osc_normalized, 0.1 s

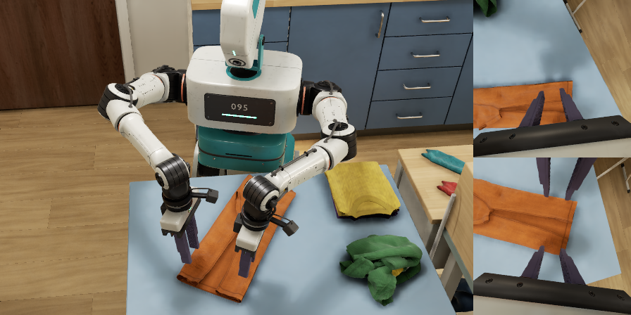R 566 -63 893, 2 13 -99, 98 -19 0, 40. L 586 83 893, -3 -9 -100, 98 -19 -1, 40. Base. Camera 1490 167 2037, -75 -10 -66, -14 99 2

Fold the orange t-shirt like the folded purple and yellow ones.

[0.005, -0.003, -0.036, 0.002, 0.007, -0.044, 0.38, 0.040, -0.011, -0.033, -0.005, 0.002, -0.039, 0.38, 0.000, 0.000, 0.000]
